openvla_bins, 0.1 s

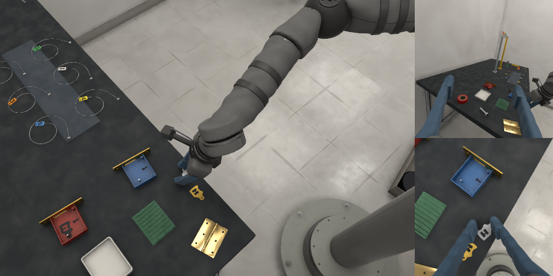R -64 91 842, -37 40 84, 16 -86 48, 28. L 68 296 436, -93 -28 23, 36 -81 46, 124. Camera 799, 0 -49 -87

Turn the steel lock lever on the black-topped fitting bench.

128 128 128 128 121 115 58 128 128 128 128 128 128 255
